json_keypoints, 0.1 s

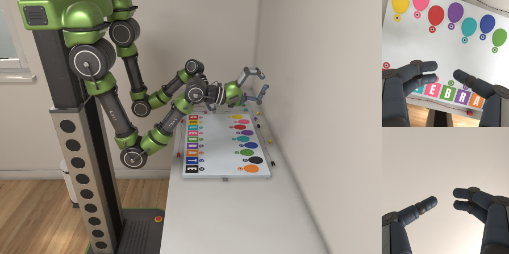R 640 -221 1307, 90 0 43, -43 0 90, 25, tips 0 -22 130, 12 20 131, -12 20 131. L 491 145 1011, 35 6 -94, 20 -98 2, 25, tips 0 21 129, 12 -21 131, -12 -21 130. Base. Camera 418 -1090 1629, -3 87 -50, 100 2 -3
{"right": {"points": [531.4, -220.8, 1254.9, 649.4, -220.9, 1286.3, 630.2, -220.9, 1326.7], "thumb": [0.0, -21.6, 129.6], "index": [11.5, 20.2, 130.7], "middle": [-11.5, 20.2, 130.7]}, "left": {"points": [449.5, 138.6, 1123.8, 495.7, 123.3, 1011.8, 486.6, 167.2, 1011.0], "thumb": [0.0, 21.3, 129.1], "index": [11.5, -20.7, 130.7], "middle": [-11.5, -20.6, 130.2]}, "base": [0.0, 0.0, 0.000]}

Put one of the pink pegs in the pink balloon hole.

{"right": {"points": [531.5, -220.7, 1255.0, 649.5, -220.8, 1286.4, 630.3, -220.7, 1326.7], "thumb": [0.0, -21.3, 130.1], "index": [11.5, 20.5, 130.8], "middle": [-11.5, 20.5, 130.8]}, "left": {"points": [450.9, 189.5, 1117.9, 493.6, 178.5, 1004.0, 474.9, 219.8, 1002.0], "thumb": [0.0, 21.7, 128.8], "index": [11.5, -20.6, 130.8], "middle": [-11.5, -21.3, 130.6]}, "base": [0.0, 0.2, 0.000]}
